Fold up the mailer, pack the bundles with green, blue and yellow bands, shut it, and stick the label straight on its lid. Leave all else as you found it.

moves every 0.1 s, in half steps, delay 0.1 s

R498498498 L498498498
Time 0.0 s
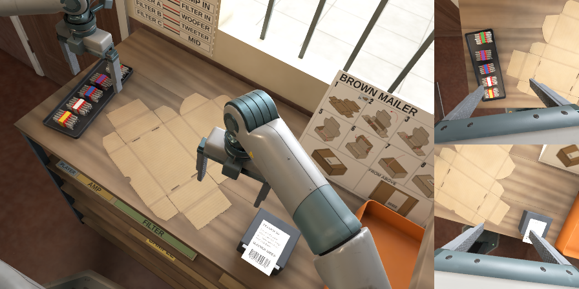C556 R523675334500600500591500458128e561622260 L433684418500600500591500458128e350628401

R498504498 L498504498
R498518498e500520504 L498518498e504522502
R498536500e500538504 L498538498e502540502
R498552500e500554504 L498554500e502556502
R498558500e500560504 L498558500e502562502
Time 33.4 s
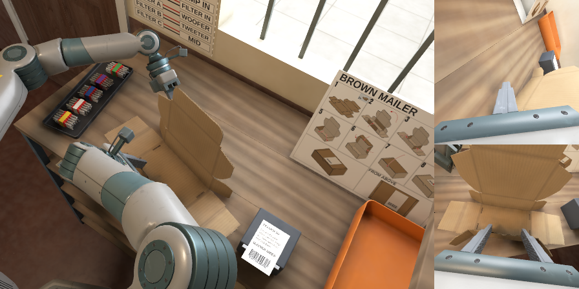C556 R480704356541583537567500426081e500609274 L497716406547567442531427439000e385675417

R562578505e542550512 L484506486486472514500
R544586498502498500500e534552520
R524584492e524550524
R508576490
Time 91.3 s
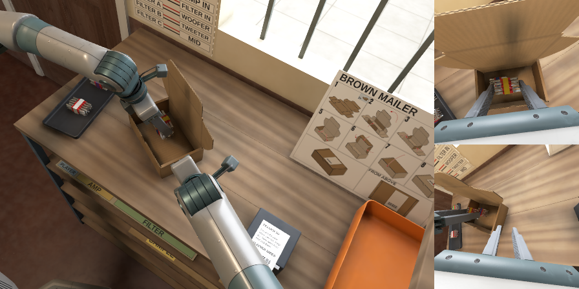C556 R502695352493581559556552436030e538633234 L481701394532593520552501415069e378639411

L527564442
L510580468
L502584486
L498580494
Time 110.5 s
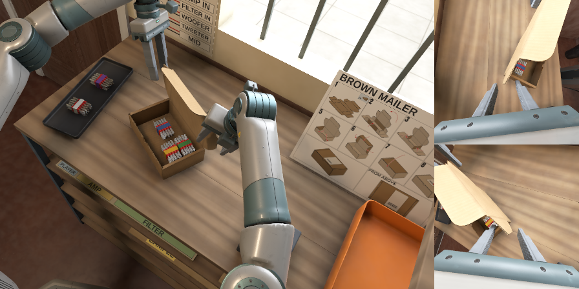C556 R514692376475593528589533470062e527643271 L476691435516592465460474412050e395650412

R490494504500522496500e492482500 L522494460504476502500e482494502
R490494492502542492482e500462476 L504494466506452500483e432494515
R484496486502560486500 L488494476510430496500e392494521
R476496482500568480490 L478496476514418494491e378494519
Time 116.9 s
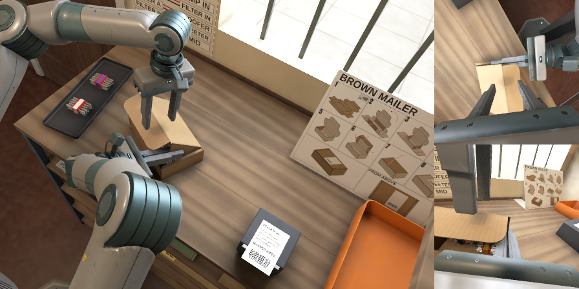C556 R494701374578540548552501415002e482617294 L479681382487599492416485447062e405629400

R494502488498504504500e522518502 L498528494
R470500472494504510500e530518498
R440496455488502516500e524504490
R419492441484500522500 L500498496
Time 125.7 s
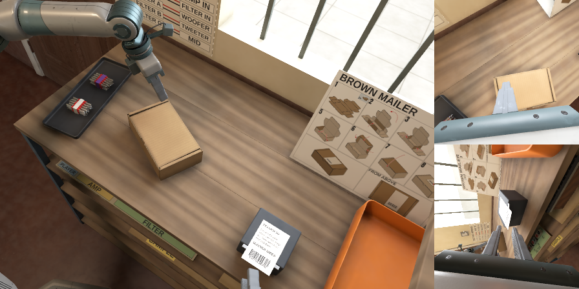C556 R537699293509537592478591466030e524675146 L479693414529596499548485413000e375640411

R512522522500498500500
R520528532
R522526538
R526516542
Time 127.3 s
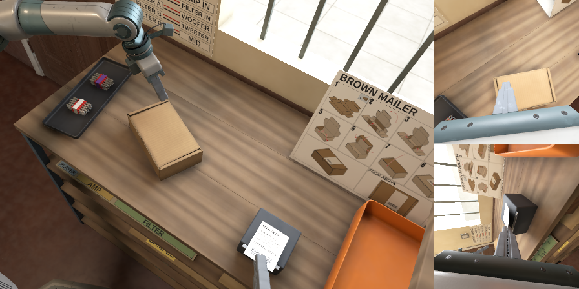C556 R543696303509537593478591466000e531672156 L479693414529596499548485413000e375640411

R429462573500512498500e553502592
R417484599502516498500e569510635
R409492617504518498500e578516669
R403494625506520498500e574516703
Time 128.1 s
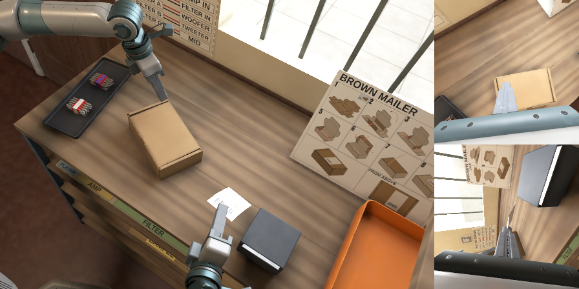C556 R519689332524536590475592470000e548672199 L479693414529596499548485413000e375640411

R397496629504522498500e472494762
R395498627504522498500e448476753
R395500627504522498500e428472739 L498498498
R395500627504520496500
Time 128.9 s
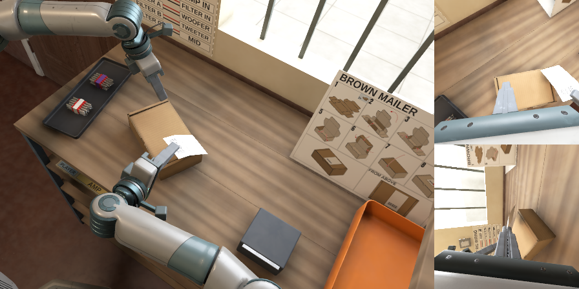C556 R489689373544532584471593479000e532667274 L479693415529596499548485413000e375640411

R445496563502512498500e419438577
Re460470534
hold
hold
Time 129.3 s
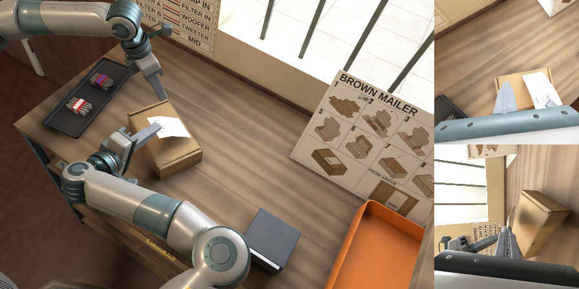C556 R478689386551531580471594482000e517658290 L479693415529596499548485413000e375640411

hold
R498502498 L500500494500500502500
R498518498e498492500 L512506476496500508500
R498536498e496488502 L528512456492500516500
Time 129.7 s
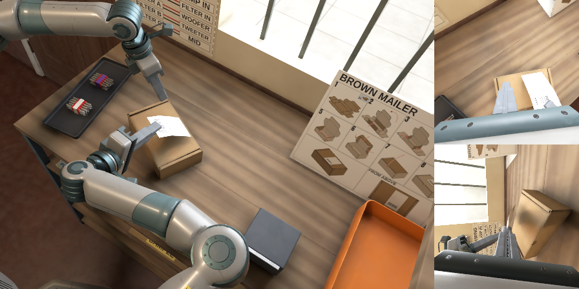C556 R478689386551531580471594482000e516657291 L479693414529596499548485413000e375640411

R494550494e490492508 L539518438488500520500
R490556490e486494512 L543520430486500524500
R486558488e480492516 L543522428484502524500
R484556488e482500516 L541524428484502524500
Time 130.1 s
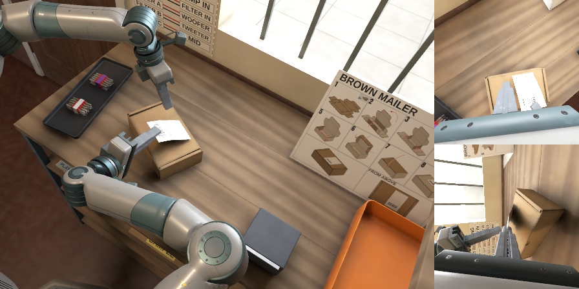C556 R477696386551531580471594482000e515656292 L484696407520598494549485414000e386638409

R488542490e488506512 L539532434488500518500
L535542440
L524552458496500506500
L514552474
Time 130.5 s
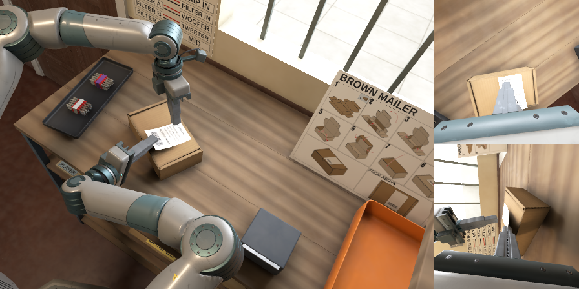C556 R475703385551531580471594482000e512656294 L490701397509599487551485415000e399638406

R502492498 L504540488
R502486500500500500514
hold
R502490500
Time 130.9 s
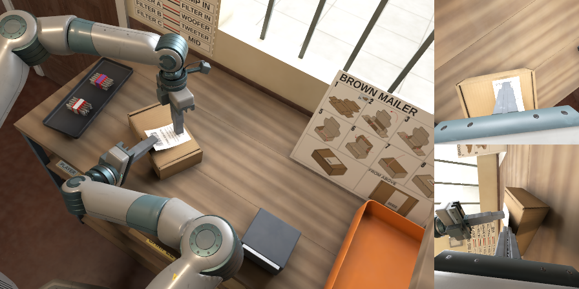C556 R475703385551531580471594482008e512656294 L492706394508599487551485415000e401641407

hold
R498496496
R476494480e486486508
R454490460500500502500e470460514 L500508496
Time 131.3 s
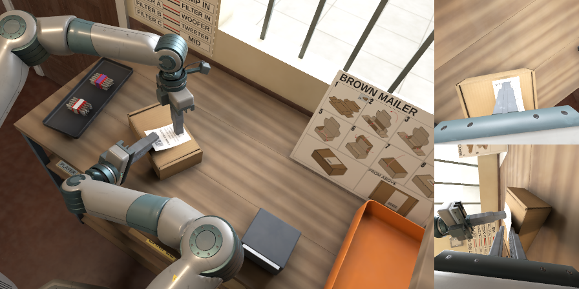C556 R475702385551531580471594482014e512655293 L492707394508599487551485415000e401641407

R459482438494500510500e484448496 L500490496
R481474420488500518509e520450466 L496472492
R525462404482500530500e567456417 L470470476
R557452389476500538513 L446474461
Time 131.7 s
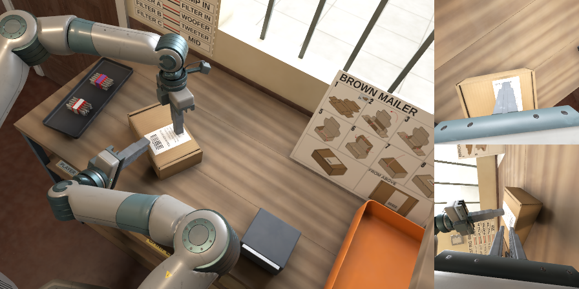C556 R470700378550535580467592480023e510649293 L491706394508599487551485415000e401640407

R577444383474500542500 L444494465
R579444385474500542500 L462510476
R559458415480500532500 L482526490
R536474450 L494534494
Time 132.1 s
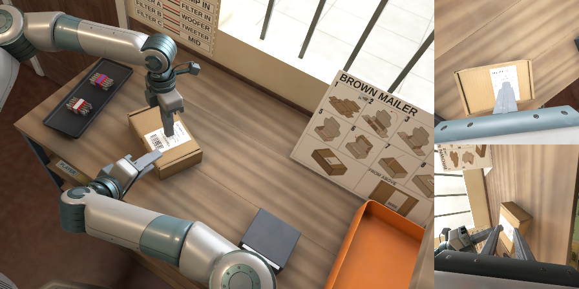C556 R479693361541554574450581469036e526643273 L484704390508599487551485415000e394639408

R514488478 L498528498
hold
hold
L498508500
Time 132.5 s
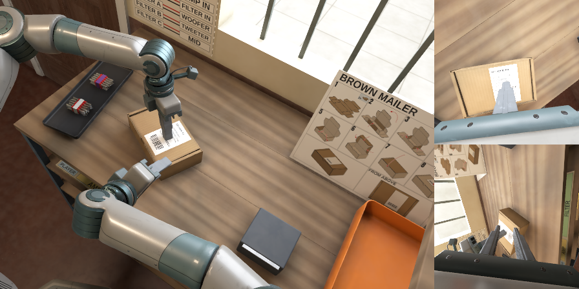C556 R484689355536560571443575465036e532642263 L484707389509599487550484415000e394641409

L498490498e504490494
L492472496
L466470478
L440476463
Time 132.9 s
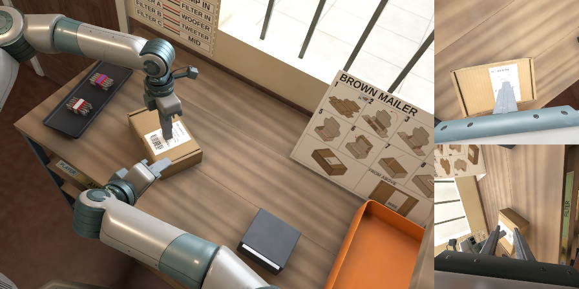C556 R484690355536561571443574465036e532642263 L484706389508599486551484415000e394640408

L442492461
L460510474
L484524488
L496534494
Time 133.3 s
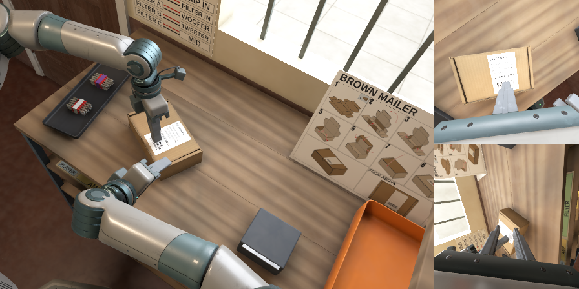C556 R484689355536560571443575465036e531642263 L476704385508599487551484415000e387638409

L498528496
hold
hold
L498504498
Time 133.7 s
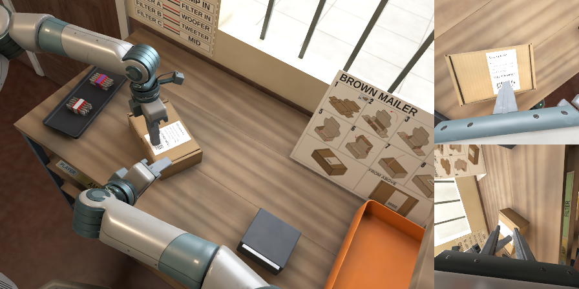C556 R484689355536561571443574465036e532642263 L476707384508599487551484415000e387640410

L494468502e498484494
L490428514500500500514e490466488
L474406544504500496500
L457404574506500490527
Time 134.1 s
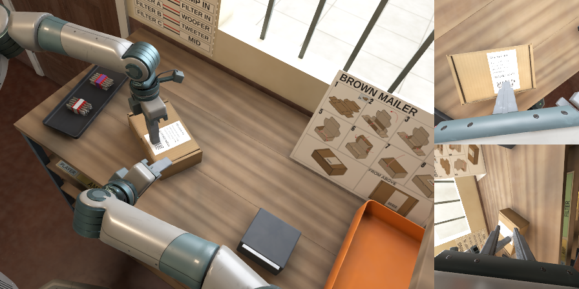C556 R484690355536561571443574465036e532642263 L475704385508599487551484415000e386638410

L443422603508500488500
L435436619508500486513
L431440627510500486500e414514507
L433444621510500488500e422514505
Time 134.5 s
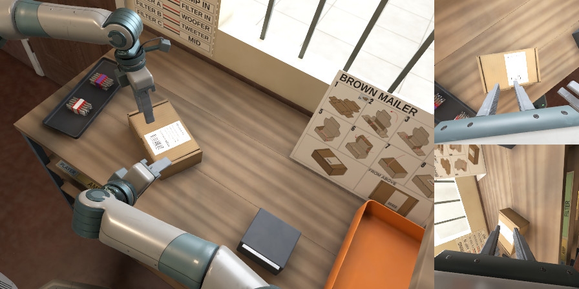C556 R484689355536561571443574465036e532642263 L468691399514599490550484415040e375637410

L449458586e446508501
L470474550
L488490518502500498500
hold
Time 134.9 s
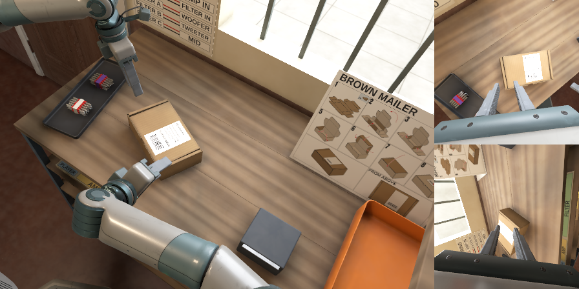C556 R484689355536561571443574465036e532642263 L460684414519598493549484414040e364639411

hold
hold
hold
hold
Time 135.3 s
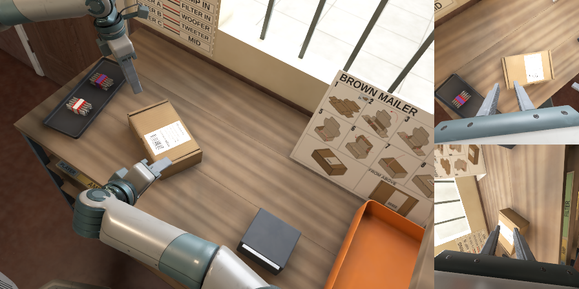C556 R484690355536561571443574465036e532642263 L459684415520598493549484414040e364639411

R502498496
R502500494 L502496496
hold
hold
L500498496
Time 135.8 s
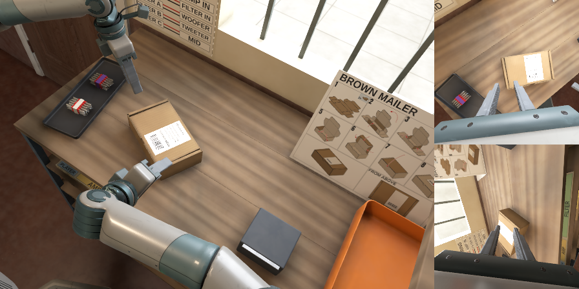C556 R484690355536561571443574465036e532642262 L459684415520598494549484414040e364639411

R500498498
hold
hold
hold
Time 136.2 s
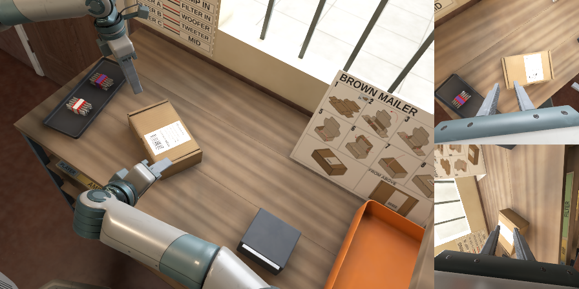C556 R484690355536561571443574465036e532642262 L459684415520598494549484414040e364639411

hold
hold
hold
hold
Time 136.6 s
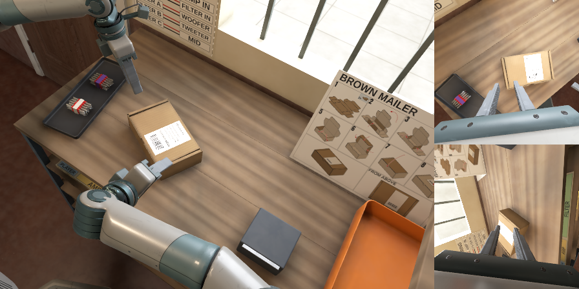C556 R484690355536561571443574465036e532642262 L459684415520598494549484414040e364639411

done
